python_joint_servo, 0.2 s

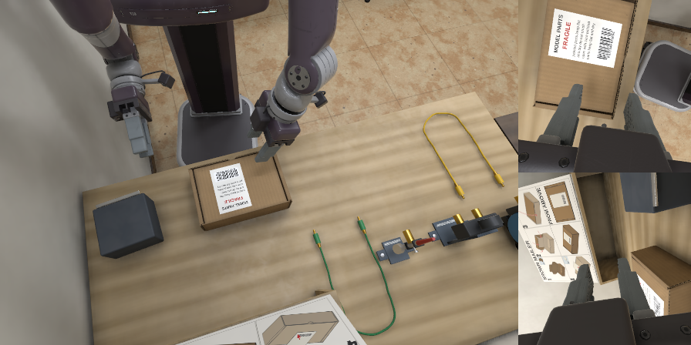R joints -20 46 37 122 8 -101 94, 453 -78 169, 95 20 -25, -24 -5 -97, 31. L joints 8 36 9 108 42 31 -123, 458 168 169, 8 -34 -94, -98 -22 -1, 50. Torso joints 768. Base. Camera 741 140 729, -37 4 -93, 7 100 2
right.servo_j([-0.347, 0.811, 0.651, 2.128, 0.136, -1.770, 1.636])
right.gripper.move(0.031)
left.servo_j([0.145, 0.627, 0.164, 1.892, 0.739, 0.549, -2.153])
left.gripper.move(0.050)
torso.move(0.768)
base.move(0.000, 0.000, 0.000)

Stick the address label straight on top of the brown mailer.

right.servo_j([-0.348, 0.811, 0.651, 2.128, 0.137, -1.769, 1.636])
left.servo_j([0.200, 0.605, 0.149, 1.898, 0.672, 0.590, -2.137])
